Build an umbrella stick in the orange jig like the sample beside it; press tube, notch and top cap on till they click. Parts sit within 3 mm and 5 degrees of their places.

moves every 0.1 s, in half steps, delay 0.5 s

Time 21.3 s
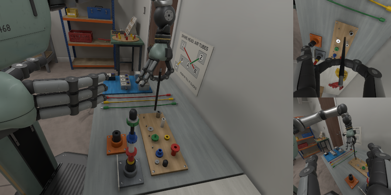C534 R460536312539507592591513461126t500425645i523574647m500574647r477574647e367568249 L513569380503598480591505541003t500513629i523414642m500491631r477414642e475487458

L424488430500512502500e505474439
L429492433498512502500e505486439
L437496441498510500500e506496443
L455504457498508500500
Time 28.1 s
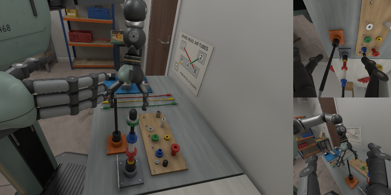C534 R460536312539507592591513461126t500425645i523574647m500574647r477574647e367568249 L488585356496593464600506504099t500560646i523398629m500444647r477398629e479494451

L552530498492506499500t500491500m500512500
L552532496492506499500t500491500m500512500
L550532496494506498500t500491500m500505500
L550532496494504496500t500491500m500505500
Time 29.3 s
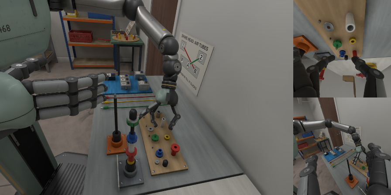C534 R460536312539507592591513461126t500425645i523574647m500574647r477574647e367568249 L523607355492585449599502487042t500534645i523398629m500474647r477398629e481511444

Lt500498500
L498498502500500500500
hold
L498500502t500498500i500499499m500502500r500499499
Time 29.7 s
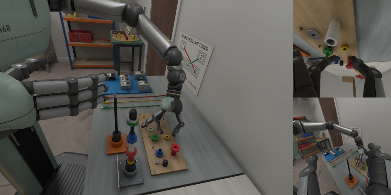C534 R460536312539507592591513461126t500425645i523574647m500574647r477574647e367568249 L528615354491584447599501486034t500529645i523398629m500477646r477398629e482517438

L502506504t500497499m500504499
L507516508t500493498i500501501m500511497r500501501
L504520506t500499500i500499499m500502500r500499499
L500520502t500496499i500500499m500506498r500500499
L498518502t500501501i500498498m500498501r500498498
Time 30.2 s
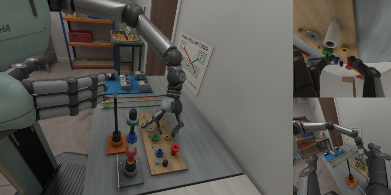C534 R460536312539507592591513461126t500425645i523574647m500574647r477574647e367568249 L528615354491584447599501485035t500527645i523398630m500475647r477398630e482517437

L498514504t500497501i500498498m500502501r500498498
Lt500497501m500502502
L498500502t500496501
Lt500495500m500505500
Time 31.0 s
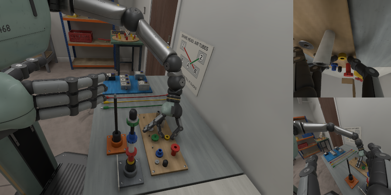C534 R460536312539507592591513461126t500425645i523574647m500574647r477574647e367568249 L529621355492584447599501485022t500522645i523400632m500482647r477400632e481521435

L496486502i500506505r500506505
L496468502t500486495i500505504m500519492r500505504
L494446502t500491497i500503502m500514495r500503502
L486434503t500494498i500503502m500509497r500503502
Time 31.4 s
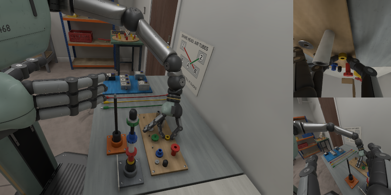C534 R460536312539507592591513461126t500425645i523574647m500574647r477574647e367568249 L530621355492584447599501486018t500520645i523400632m500484647r477400632e481521435

L472422506e499446536
L461412509i500502501r500502501
L449412512
L441416513500500500500t500493498i500502501m500511496r500502501
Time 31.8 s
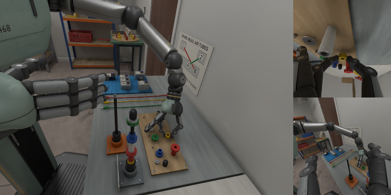C534 R460536312539507592591513461126t500425645i523574647m500574647r477574647e367568249 L529617355492585447599501486016t500519645i523408638m500485646r477408638e482519436

L437418511500498500500t500492497i500503502m500513495r500503502
L435420511t500491497i500504502m500515494r500504502
L433424509500498502500t500489496m500517493
L430426503498496502500t500488496m500519492
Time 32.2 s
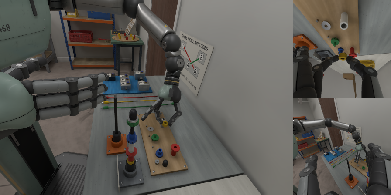C534 R460536312539507592591513461126t500425645i523574647m500574647r477574647e367568249 L523599356492584447599501486017t500520645i523411640m500484647r477411640e481508445

L425428496498494500500t500487495i500503501m500520491r500503501
L425432490500494500500i500504502r500504502e485464517
L422436482500492500500t500491497i500504502m500514494r500504502
L421442470500490500500t500492498i500504502m500512496r500504502
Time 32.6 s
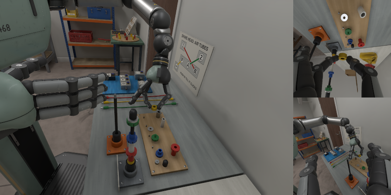C534 R460536312538507592591513461126t500425645i523574647m500574647r477574647e367568249 L509582358493585447599500487017t500520645i523415642m500485647r477415642e477499458

L427454461500488502500t500494499m500509497
L437468457500488502500t500494498i500501500r500501500
L453488465498490500500i500499499r500499499
L472502478498494500500
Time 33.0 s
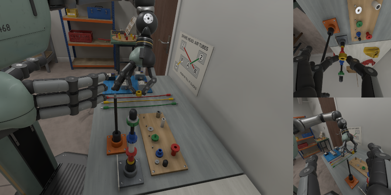C534 R460535312538507592591513461126t500425645i523574647m500574647r477574647e367568249 L493566357496584446600500493016t500519645i523419644m500485647r477419644e472492465

L487504491
hold
hold
hold
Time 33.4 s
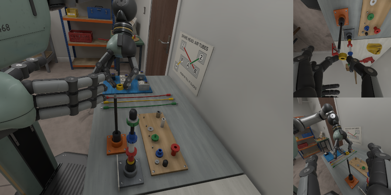C534 R460536312539507592591513461126t500425645i523574647m500574647r477574647e367568249 L478558348501584446600500502017t500520645i523422645m500485647r477422645e473486461

L498508502500500502500
L500516500500500504500
L500518500
L498518502e502504496
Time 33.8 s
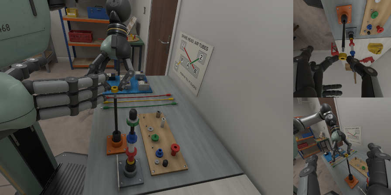C534 R460536312539507592591513461126t500425645i523574647m500574647r477574647e367568249 L476558346501584446600501504017t500520645i523421644m500485647r477421644e474487459

L498518502
L498518502
L498526502
L498534502
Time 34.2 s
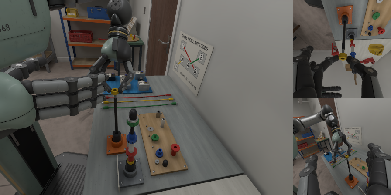C534 R460536312539507592591513461126t500425645i523574647m500574647r477574647e367568249 L476561345500584446600502504017t500520645i523421644m500485647r477421644e475488458

L498546502
L498560502
L498566502
L498566502
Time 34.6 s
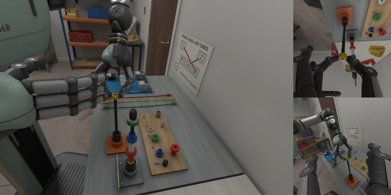C534 R460536312539507592591513461126t500425645i523574647m500574647r477574647e367568249 L476565345500584446600502503017t500520645i523420644m500485647r477421644e475490458

L498566502e505540492
L496568502e503536492
L498566504
L498566504
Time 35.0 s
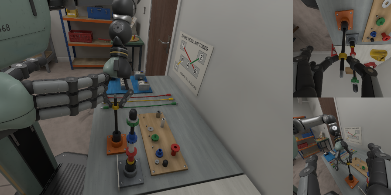C534 R460536312539507592591513461126t500425645i523574647m500574647r477574647e367568249 L477577345500584446600502503017t500520645i523420644m500485647r477421644e477497457

L498556502
L498540500
L498530502
L498520502t500495499m500507498
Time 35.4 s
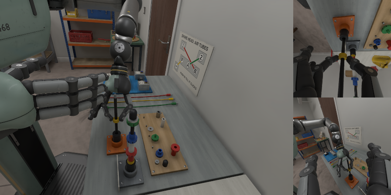C534 R460536312539507592591513461126t500425645i523574647m500574647r477574647e367568249 L476592346500584446600502503017t500520645i523420644m500485647r477420644e478505456

L498512502t500498499m500503499
L498504502t500501500m500499500
hold
Lt500501500
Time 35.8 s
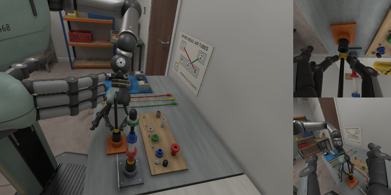C534 R460536312539507592591513461126t500425645i523574647m500574647r477574647e367568249 L476604346500584446600502503017t500520645i523420644m500485647r477420644e478514454

Lt500501500m500499500
Lt500503500m500497500
Lt500508500i500492496m500492500r500492496
Li500485491m500491500r500485491
Lt500505500i500484490r500484490
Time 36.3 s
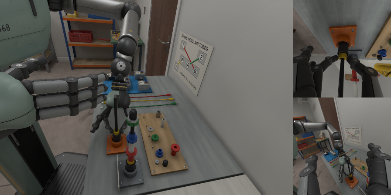C534 R460536312539507592591513461126t500425645i523574647m500574647r477574647e367568249 L476606346500584446600502503021t500521645i523420644m500483647r477420644e478516454

Lt500501500i500486490r500486490
L498498506i500490493m500499500r500490493
L502498520t500503499m500497499
L509496535t500504499i500497497m500496499r500497497
L530490554t500504500i500499499r500499499
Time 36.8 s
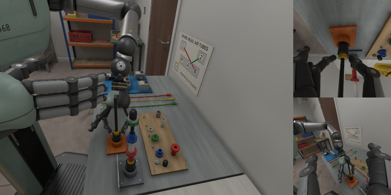C534 R460536312539507592591513461126t500425645i523574647m500574647r477574647e367568249 L476606346500584446600502503034t500528645i523411639m500475647r477411639e478516454

L553488562500498500500i500499499r500499499e481476546
L574488550500496500500i500496497r500496497
L591490531500496500500
L601494508500492500500i500498498r500498498
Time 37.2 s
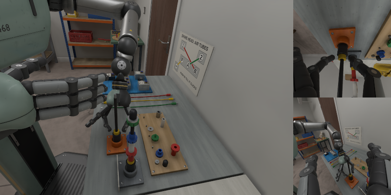C534 R460536312539507592591513461126t500425645i523574647m500574647r477574647e367568249 L477606348500584446600502503039t500529645i523398630m500472647r477398630e477516456

L597498487500490500500
L596500469500486500500e522500448
L591500455500482500500e527504432
L584500443500480500500e526510424
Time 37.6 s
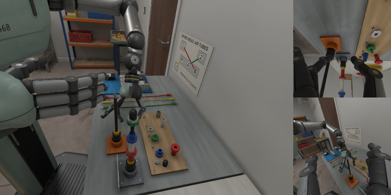C534 R460535312539507592591513461126t500425645i523574647m500574647r477574647e367568249 L490604360501584446600502505045t500532645i523398630m500469646r477398630e473512465

L575502438500478500500e520512422
L567504435498478500500
L554504440498478498500
L535510457500484498500
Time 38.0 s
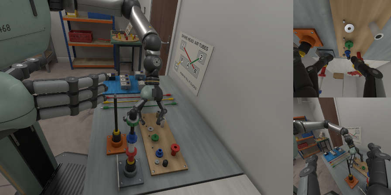C534 R460536312539507592591513461126t500425645i523574647m500574647r477574647e367568249 L512604355505584446599503514045t500532645i523397629m500469646r477397629e477512458

L518510477500490500500
L507506489
hold
hold
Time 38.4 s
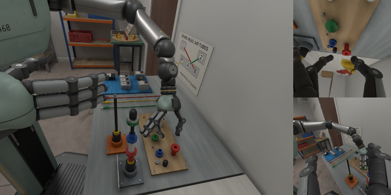C534 R460536312539507592591513461126t500425645i523574647m500574647r477574647e367568249 L529605342513584447596504529045t500532645i523397629m500469646r477397629e481514441

hold
L498510502500500498500t500499500m500502500
L498520502t500496499i500501501m500506499r500501501
L496526502t500499500m500501500
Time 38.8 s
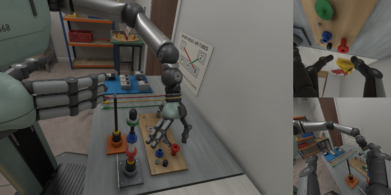C534 R460536312539507592591513461126t500425645i523574647m500574647r477574647e367568249 L533607336516584448593504535045t500532645i523397629m500469646r477397629e482517432

L498524502t500496499m500504499
L498520502t500492498i500504503m500511497r500504503
L498514502t500498500i500500499m500502500r500500499
Lt500496501i500499499m500502502r500499499
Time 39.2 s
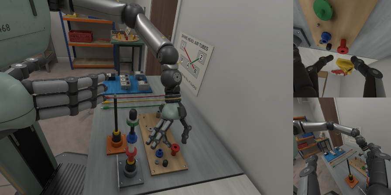C534 R460536312539507592591513461126t500425645i523574647m500574647r477574647e367568249 L533608336517584448593503536044t500532645i523397629m500470646r477397629e482518432

Lt500499501m500502501
Lt500492498i500502502m500513496r500502502
Lt500485495i500506505m500523491r500506505
Lt500484495i500506505m500522492r500506505
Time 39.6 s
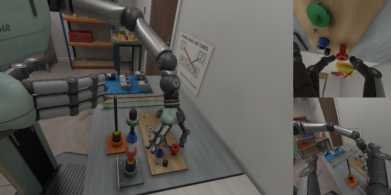C534 R460536312539507592591513461126t500425645i523574647m500574647r477574647e367568249 L533614336517584448593503535031t500527644i523400631m500478645r477400631e482521431

Lt500484495i500506505r500506505
Li500506505r500506505
Li500507505r500507505
L498496502i500507504m500522492r500507504
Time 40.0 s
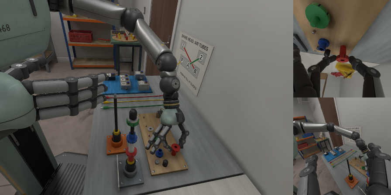C534 R460536312539507592591513461126t500425645i523574647m500574647r477574647e367568249 L533614336517584448593503535028t500525645i523399630m500479645r477399630e482522431

L498482502i500507504r500507504
L498464502i500507504r500507504
L494444502i500507504r500507504
L490428505i500507504r500507504
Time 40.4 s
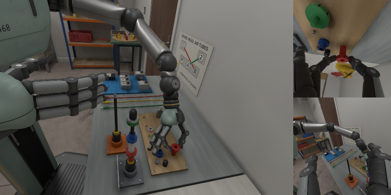C534 R460536312539507592591513461126t500425645i523574647m500574647r477574647e367568249 L533614336517584448593503535027t500524644i523406636m500479646r477406636e482522431

L483410507498502498500e502448530
L471400510498504500500i500504502r500504502e502442532
Re504496498 L461400511500504500500e496442532
L455404511500506500500e494442533
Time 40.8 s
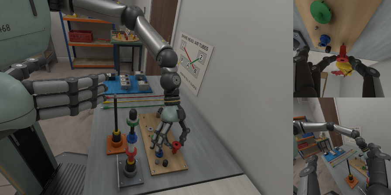C534 R460536312539507592591513461126t500425645i523574647m500574647r477574647e367568249 L533609336517584448593503536027t500524644i523415641m500479646r477415641e482519432

L447408512500508500500e491448535
L441408513500508500500
L433416513500508500500
L429418511500510500500
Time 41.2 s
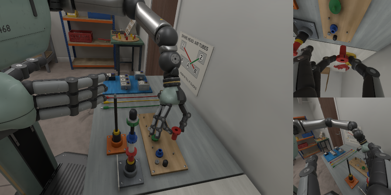C534 R460535312539507592591513461126t500425645i523574647m500574647r477574647e367568249 L529589338517583447594503534027t500524644i523421645m500479646r477421645e482509439

L419428512500510500500
L413438513500510500500
L409450515500512500500e486470523
L403460515500512500500e486472523
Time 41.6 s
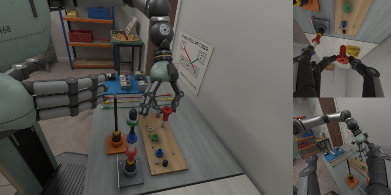C534 R460536312539507592591513461126t500425645i523574647m500574647r477574647e367569249 L517570340515583446596502529027t500524644i523421645m500479646r477421645e480497447

L405476517500512500500e487484519
L413490519500510500500e489494519
L435500513500508500500e495500512
L463510509e498504506
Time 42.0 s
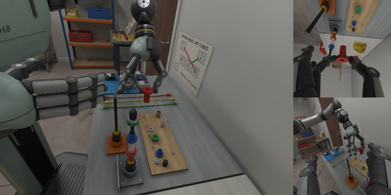C534 R460536312538507592591513461126t500425645i523574647m500574647r477574647e367568249 L499555342511583445598502522027t500524644i523421645m500479646r477421645e477489454

L482510505500502502500
hold
L498498502500502500500
hold
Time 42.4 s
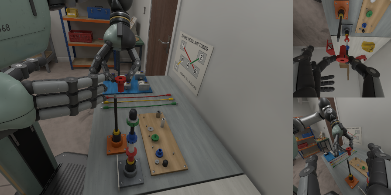C534 R460536312538507592591513461126t500425645i523574647m500574647r477574647e367568249 L479550345507583445599501514027t500524644i523421645m500479646r477421645e474485459

hold
L500506500500500502500
L502516500
L500520500
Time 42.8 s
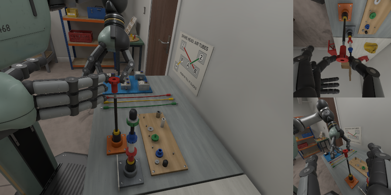C534 R460536312539507592591513461126t500425645i523574647m500574647r477574647e367568249 L476552346506583445599502513027t500524644i523421645m500479646r477421645e474485460

L498518502
L496518502
L496522502
L498534502
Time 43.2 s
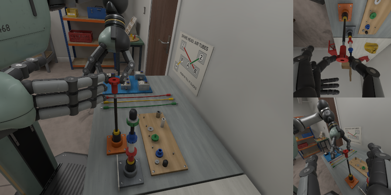C534 R460536312539507592591513461126t500425645i523574647m500574647r477574647e367568249 L476553346505583445599502513027t500524644i523421645m500479646r477421645e474486460

L498546502
L498558502
L498566502e506536500
L498570502
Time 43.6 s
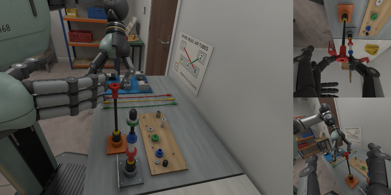C534 R460536312539507592591513461126t500425645i523574647m500574647r477574647e367568249 L476558345505583445599502512027t500524644i523421645m500479646r477421645e475489459

L498570502
L498570502
L498568504
L498560502
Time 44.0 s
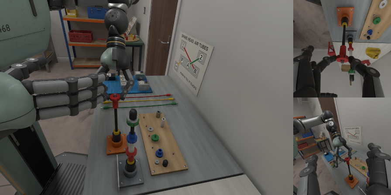C534 R460536312539507592591513461126t500425645i523574647m500574647r477574647e367568249 L476569345505583445599502512027t500524644i523421645m500479646r477421645e476495459

L498546502
L498534502
L498524502t500489496i500501500m500517494r500501500
L498512502t500496499m500506499
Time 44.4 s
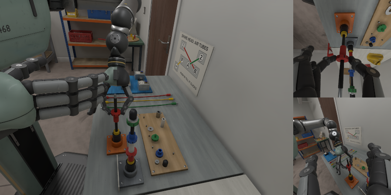C534 R460536312539507592591513461126t500425645i523574647m500574647r477574647e367568249 L477585346505583445599502512027t500524644i523421645m500479646r477421645e477505458

L498504502t500501500i500499500m500499500r500499500
Li500499500r500499500e502492498
Lt500501500
Lt500501500m500500499
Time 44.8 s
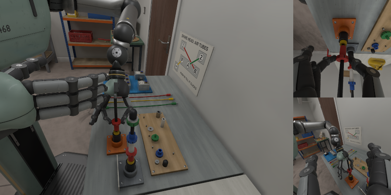C534 R460536312539507592591513461126t500425645i523574647m500574647r477574647e367568249 L476595346505583445599502512027t500524644i523422645m500479646r477422645e477513457

Lt500503500m500498500
Lt500508500i500492496m500492500r500492496
Li500486492m500492500r500486492
Lt500505500i500486492r500486492
